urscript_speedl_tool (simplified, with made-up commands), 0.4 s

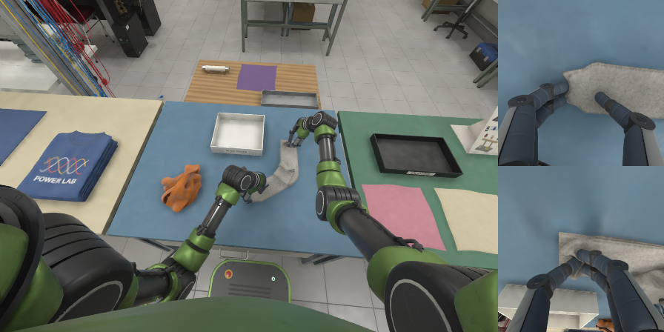R 207 775 605, -31 95 -2, 19 4 -98, 0, tips 0 -8 146, 12 3 147, -12 3 147. L 24 783 334, 1 100 0, 85 -1 52, 40, tips 0 29 145, 12 -28 146, -12 -28 146. Base. Camera 1601, 0 85 52, 100 0 0

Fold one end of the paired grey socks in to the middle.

right: speedl(in_tool([0.000, 0.000, 0.000, 0.00, 0.00, 0.00]), a=5)
right: rq_move(255)
right: set_thumb([0.000, 0.000, 0.000])
right: set_index([0.000, 0.000, 0.000])
right: set_middle([0.000, 0.000, 0.000])
left: speedl(in_tool([0.001, 0.001, 0.003, 0.00, 0.00, 0.01]), a=5)
left: rq_move(188)
left: set_thumb([0.000, -0.011, 0.000])
left: set_index([0.000, 0.010, 0.000])
left: set_middle([0.000, 0.011, 0.000])
set_base([0.000, 0.000, 0.000])
